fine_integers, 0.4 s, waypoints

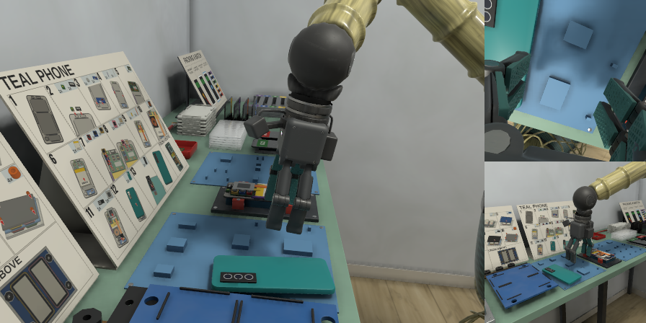R 497 339 69, 14 5 -99, 44 -90 1, 82. Camera 309 860 338, 42 -84 -34, -89 -46 4
49723,33851,6877,-30329,-6967,-2284,8244

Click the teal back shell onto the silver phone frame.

47708,41517,5226,-30495,-7657,-220,8245
